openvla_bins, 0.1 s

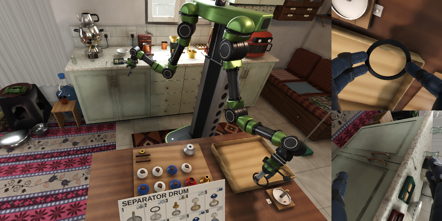R -402 -400 1629, -78 28 57, -54 -76 -37, 126, tips 0 -75 146, 12 74 147, -12 74 147. L 483 344 856, -7 77 64, -89 25 -39, 58, tips 0 37 136, 12 -38 138, -12 -37 138. Base. Camera 902, 6 -77 -64

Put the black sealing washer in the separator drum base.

128 128 128 128 128 128 255 128 128 128 128 128 128 128 128 128 147 134 123 128 128 128 86 128 128 128 128 128 128 128 128 128 128 128 128
